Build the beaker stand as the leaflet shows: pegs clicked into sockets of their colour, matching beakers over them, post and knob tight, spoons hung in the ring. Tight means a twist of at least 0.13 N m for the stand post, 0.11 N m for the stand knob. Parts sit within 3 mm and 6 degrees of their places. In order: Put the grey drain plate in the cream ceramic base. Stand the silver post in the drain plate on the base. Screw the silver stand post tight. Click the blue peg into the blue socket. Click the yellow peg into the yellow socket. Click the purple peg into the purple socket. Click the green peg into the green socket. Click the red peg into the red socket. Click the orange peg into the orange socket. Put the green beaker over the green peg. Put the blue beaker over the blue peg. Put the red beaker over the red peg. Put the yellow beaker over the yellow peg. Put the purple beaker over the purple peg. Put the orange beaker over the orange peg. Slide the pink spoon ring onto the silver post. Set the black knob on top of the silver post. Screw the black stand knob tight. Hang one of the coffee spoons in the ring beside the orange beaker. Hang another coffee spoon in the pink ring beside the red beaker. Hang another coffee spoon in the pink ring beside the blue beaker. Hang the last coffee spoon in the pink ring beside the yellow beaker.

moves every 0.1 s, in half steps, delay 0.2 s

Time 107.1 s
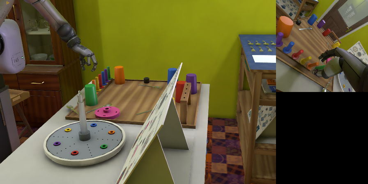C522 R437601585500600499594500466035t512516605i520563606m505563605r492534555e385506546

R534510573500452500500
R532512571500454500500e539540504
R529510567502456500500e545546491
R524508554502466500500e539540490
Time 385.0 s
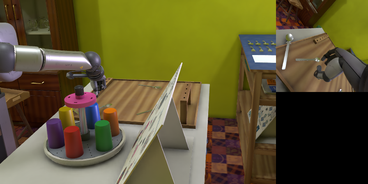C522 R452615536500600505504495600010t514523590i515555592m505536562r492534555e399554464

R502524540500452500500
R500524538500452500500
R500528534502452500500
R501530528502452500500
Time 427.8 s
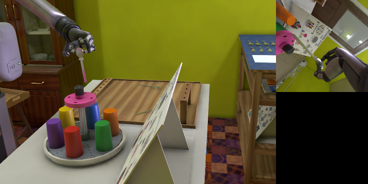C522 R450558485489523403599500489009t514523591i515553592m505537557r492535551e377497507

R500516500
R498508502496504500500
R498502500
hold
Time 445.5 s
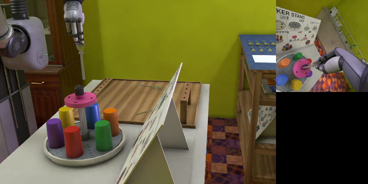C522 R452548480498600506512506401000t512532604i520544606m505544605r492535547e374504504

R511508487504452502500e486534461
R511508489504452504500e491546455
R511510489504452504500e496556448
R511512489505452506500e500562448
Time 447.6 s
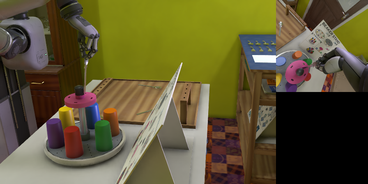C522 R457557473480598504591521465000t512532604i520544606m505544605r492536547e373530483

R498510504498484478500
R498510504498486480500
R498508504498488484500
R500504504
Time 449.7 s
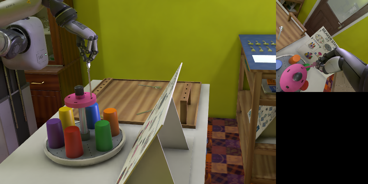C522 R458559473494600501596506474000t512532604i520544606m505544605r492536547e367537479

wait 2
R498500502
hold
R498502502
R500504502
R500506502
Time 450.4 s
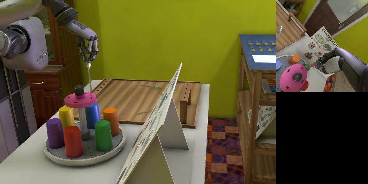C522 R458560473494600501596506474000t512532604i520544606m505544605r492536547e367537479

R500506502
R500506502
R500506502
hold
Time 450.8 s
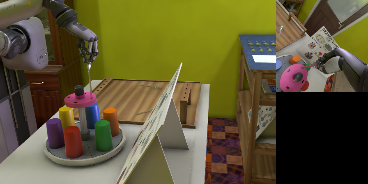C522 R458561473494600501596506474000t512532604i520544606m505544605r492536547e367537479

hold
hold
hold
R498508502500498500500
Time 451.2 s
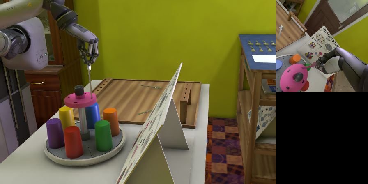C522 R458562473494600501596506474000t512532604i520544606m505544605r492536547e367538479

R498520502
R498540502500494500500
R500556504500492500500
R500570504500492500500
R498572504500492500500
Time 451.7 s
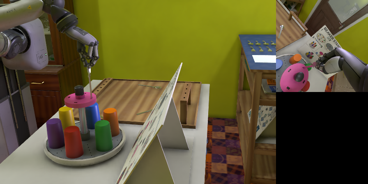C522 R458565473494600501597506476000t512532604i520544606m505544605r492536547e366539479

R498566504
R498554504500494500500
R500536502
R500522504
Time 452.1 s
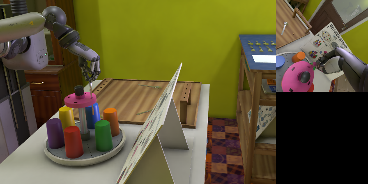C522 R458576473494600501598506480000t512532604i520544606m505544605r492536547e364544477

hold
R500504502
Rt500511496
hold
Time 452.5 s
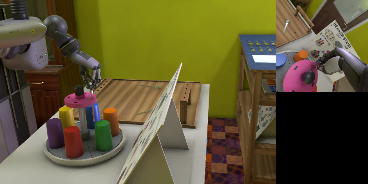C522 R458582474494600501598506482000t512532604i520544606m505544605r492536547e364546477

hold
Rt500505499i499497499m500498499
Rt501500500i500501500m500499500
Rt500498500i500502500m500502500
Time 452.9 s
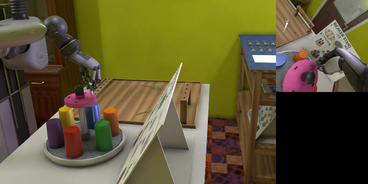C522 R458582473494600501598506482000t512532604i520544606m505544605r492536547e364546477

Rt500498500i500503500m500503500
Rt500497500i500504500m500504500
Rt500495500i500508500m500506500r500499502
Rt501497500r500498505
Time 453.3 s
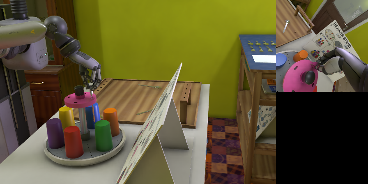C522 R458582473494600501598506482003t512530604i519545606m505546605r492536547e364546477

Ri500504500m500504500r500498505
Rr500498505
Rm501501500r500499504
hold
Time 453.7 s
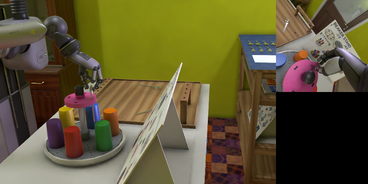C522 R458582473494600501598506482013t512526604i519553606m505551605r492535551e364546477

hold
R498486502r500500501
R498474504
R500454504
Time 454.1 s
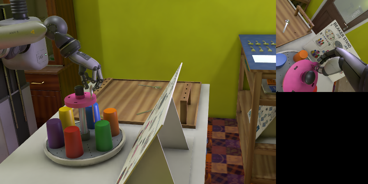C522 R458582473494600501598506482013t513526604i519552606m506552605r492534555e364546477

R502444504
R504446502
R504458502
R502474502
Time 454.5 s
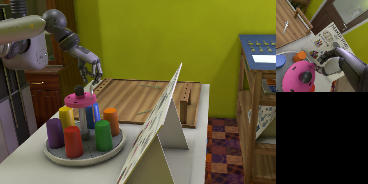C522 R458576474494600501598506482013t513526604i519552606m506552605r492534555e364544477

hold
hold
hold
hold
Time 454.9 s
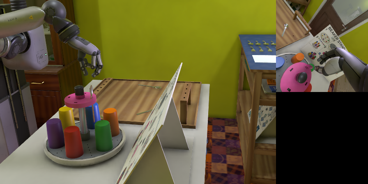C522 R458571473494600501598506482013t513526604i519552606m506552605r492534555e365541478

Rt500499500i500502500
Rt500491502i500511502m499494495
Rt500479502i498524502m499485480
Rt500469500i497531499m499484465
Rt500471497i495526496m501491464
Ri494515496m501498479
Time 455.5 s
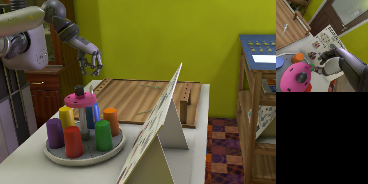C522 R458571473494600501598506482023t512519606i519563608m504546599r492534555e365541478

Rm500500492
Rm500500496
hold
Ri500501500m500501498
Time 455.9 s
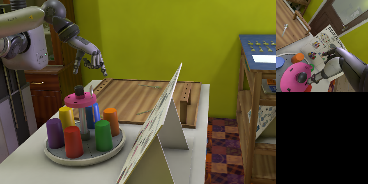C522 R458571473494600501598506482058t512491604i513588604m505536566r492534555e365541478

R505502508498502500500t500508500i500492501
R512510515498506500500t500513496i500488496e506504499
R526524531500510498500t500516490i500488493e518496502
R540542550500518498500t500513487i500491489e529488505
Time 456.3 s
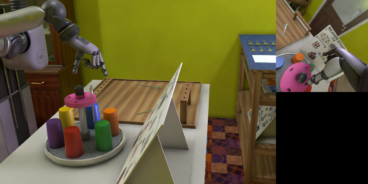C522 R458571474494600501598506481058t512491603i512587604m505537563r492534555e365541478

R553556567500524496500t501511490i501492488
R563566578500528496500t501509495i501490493
R567570583500530496500t500503498i500494496
R567574585500532496500t500503499i500498499
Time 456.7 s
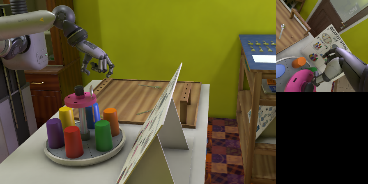C522 R464577480495600501596505473032t513509592i513571595m505537563r492534555e370539479

R568574587500532496500i500499499
R568574587500532496500t500504499i500496499m500500498r500500499
R568574587498532496500t500499500i500499500m500500499r499500500e613488558
R570574587497532494500t500501500i500497500m500500499r500500499
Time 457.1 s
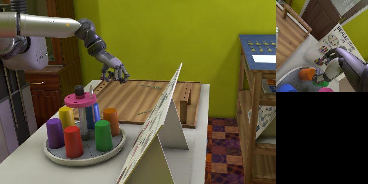C522 R476589494496600501590504456024t513514590i513565591m505537563r492534555e384532484

R570574587497532494500t500498500i500499500m500500501r500500501
R568572587499532494500t500502500i500497500m501500500r500501500
R568572589500532496500t501500500i500501500m500500501r500500501
R568572589498532496500t500501500
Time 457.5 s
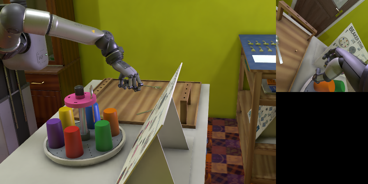C522 R488602508498600500580501440022t513515590i514562591m505537562r492534555e404530495

R568572587498532496500e595560598
R568574587498532496500e586574603
R566572587498530496500e574584609
R563568584498530496500e561592614
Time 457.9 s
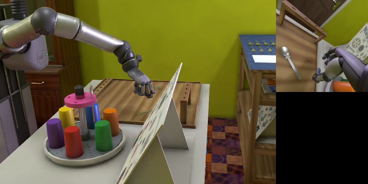C522 R500614522500600499567499426021t513516590i514563591m505537562r492534556e422537510

R552558573498526496500
R538542554498520496500
R524526536
R512512517500506498500
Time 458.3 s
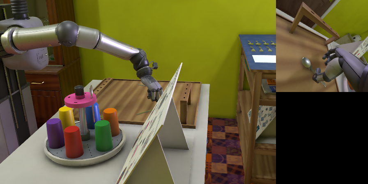C522 R511626535501600498553498415021t513516590i514563591m505537563r492534556e433552529

hold
hold
R498498500
hold
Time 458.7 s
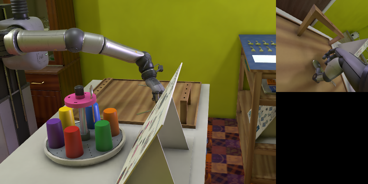C522 R514630539502600497549497413021t513516590i514563591m505537563r492534556e435558536

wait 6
R498500500
R498504500500498498500
R498508502
R498510502
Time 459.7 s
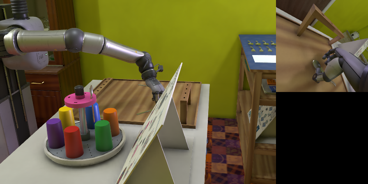C522 R514630539502600497549497413021t513516590i514563591m505537563r492534556e435558536

R498510502
R498510502
R498510500
R498510500
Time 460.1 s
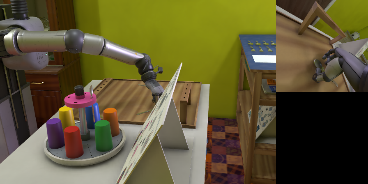C522 R514632539502600497549496413021t513516590i514563591m505537563r492534556e435559536

R500510500
R500512502
R498510502
hold
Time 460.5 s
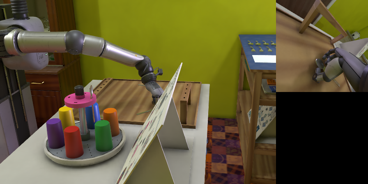C522 R514634539503600497549496413021t513516590i514563591m505537563r492534556e435560537

R498498500
Rt500499501
hold
Rt501498501
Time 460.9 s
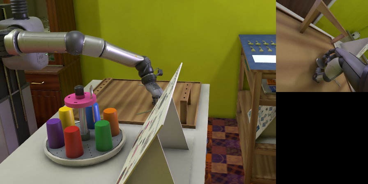C522 R514634539503600497549496413021t513516590i514563591m505537563r492534556e435561537

hold
Rt500499501
Rt500504500i500495500
hold
R498498502t500505500
Ri500495500
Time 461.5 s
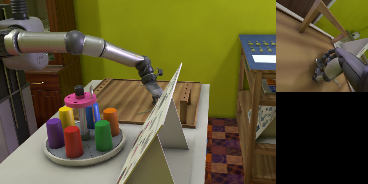C522 R514634539503600497549496413020t514517590i514561591m505537563r492534556e435561537

hold
Rt501502500i501495500
Rt501502500i501495500
Rt500501500i500499500
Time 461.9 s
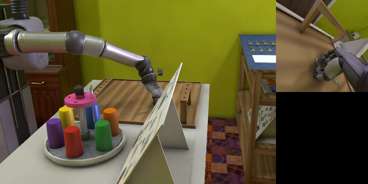C522 R514634539502600497549496413013t514521590i514556591m505537563r492534556e435560537

R498500500i500499499m500500499r500500499
Rm500500497r500500498
Rt500502499i500496499r500500497
Rm500500497
Rm500500497r500500498
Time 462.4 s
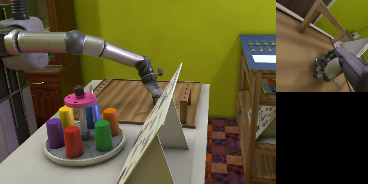C522 R514634539503600497549496413012t514521591i515555591m505537562r492534555e435560537

Rr500501498
hold
hold
R498490500502500500500
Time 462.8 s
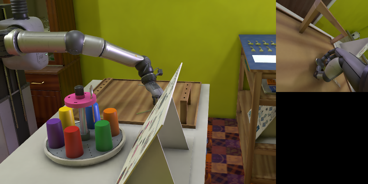C522 R514634539503600497549496413011t514522590i515554592m505537558r492534552e435560537

R496474498504500498500
R493450487509498489500t500502500
R487428475512498479500
R480414462519498470500
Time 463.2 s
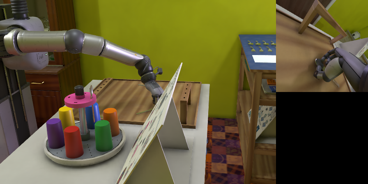C522 R514632539503600499549497413010t514522590i515553591m505537557r492535551e435559536

R473410455522500463500e449410397
R473408451526500461500e436420394
R471410451526498459500e429434397
R471410451526498459500e423446404
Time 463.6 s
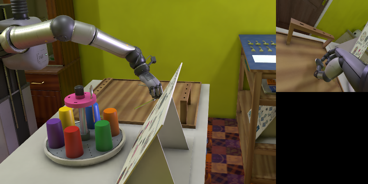C522 R511618532521597508549497413009t514523591i515553592m505537557r492535551e430544523

R471412451526498459500e420460408
R473412451526500459500e416474412
R473412451526498459500
R473412453526498459500
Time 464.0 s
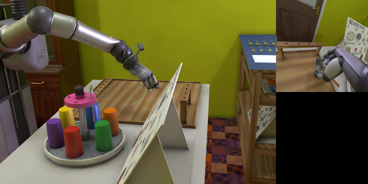C522 R508603524544587523550498413009t514523591i515553592m505537557r492535551e417534506

R473412453526498459500
R475412452526500459500
R475414450524500459500
R477414450524498459500
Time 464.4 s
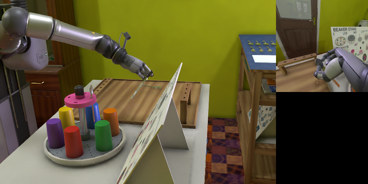C522 R504588516562570535550499413009t514523591i515553592m505537557r492535551e402533492

R477416452524496461500e422548450
R477418454526490461500e423560454
R479422454526486463500e429566461
R479424454524482463500e438562470
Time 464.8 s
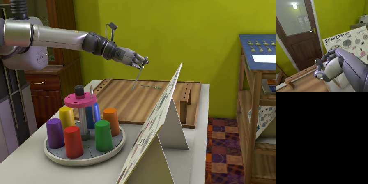C522 R500573508576548544551499414009t514523591i515553592m505537557r492535551e389538483

R481424454524480465500e445554478
R481424454526478465500e456544485
R483424454527478467500e465534490
R481426454527478469500
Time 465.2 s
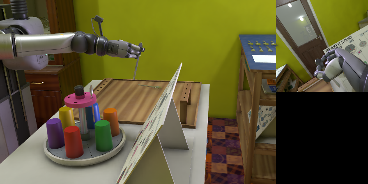C522 R497559501578524558559500420009t514523591i515553592m505537557r492535551e378549477

R481430456527478471500
R477442456522480478500t500502499i501497499
R473458457514482484500
R469470457509486489500
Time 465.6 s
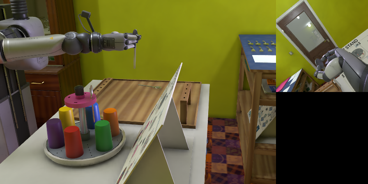C522 R494547493572501569569501428009t514523591i515553592m505537557r492535551e373552476

R463480452507484493500
R447488435504478498500e477454511
R429494417502472500500e479446514
R413498405500470502500e488446515
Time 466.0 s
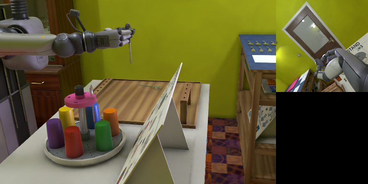C522 R488542486565492576576500435009t514523591i515553592m505537557r492535551e369545477

R406504408500468502500e500454516
R399516424500468500500e505466512
R396530447498466500500e507478509
R392546471498466500500e503486506
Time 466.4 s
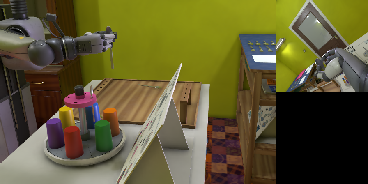C522 R474542471551491586586501449009t514523591i515553592m505537557r492535551e367536480

R392558489500466500500e504492504
R403568500500468500500e512500499
R422572504500470498500e524510497
R450566505500476498500e536514496
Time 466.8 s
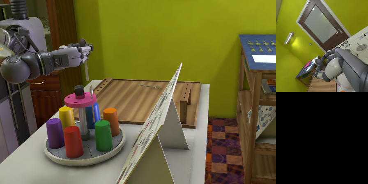C522 R455549466534492594594501466009t514523591i515553592m505537557r492535551e367533481

R474552505500482500500e538516496
R490530505e526512497
Re514508499
hold
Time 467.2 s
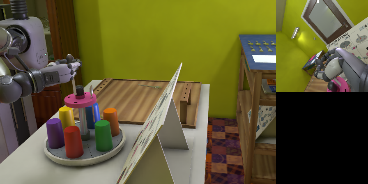C522 R447560466521491597598501479009t514523591i515553592m505537557r492535551e371534481

R498500502
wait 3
R500498504
R503498506
hold
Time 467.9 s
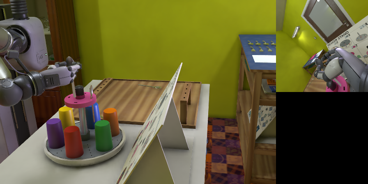C522 R446561466520491598598501480009t514523591i515553592m505537557r492535551e373535481

hold
hold
R498504504498500500500
R498510504496502500500
R500516504494502501500
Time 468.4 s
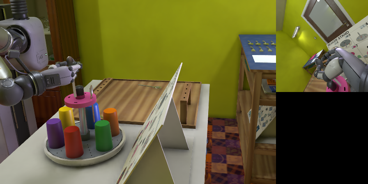C522 R447561466520491598598501480009t514523591i515553592m505537557r492535551e373535481

R500516502494502501500
R500512502
hold
hold
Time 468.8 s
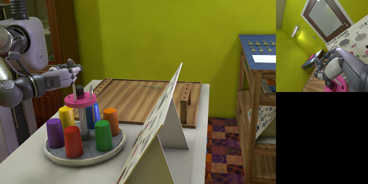C522 R447563467521494598598500479009t514523591i515553592m505537557r492535551e373535481

hold
R498498504
R498500504
hold
R498502504
R498504502
R498506502
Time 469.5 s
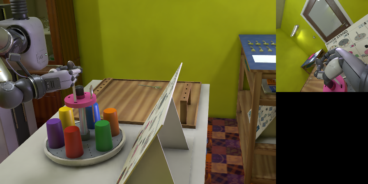C522 R447564467521495598598500479009t514523591i515553592m505537557r492535551e373535481

R500506502
R500506502
R500504502
hold
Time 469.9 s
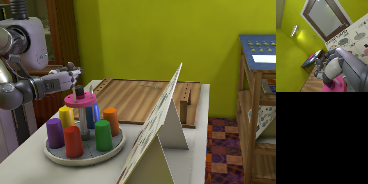C522 R446565467521495598598500479009t514523591i515553592m505537557r492535551e373535480

hold
hold
R500508504
R500520504
R500540502500498500500
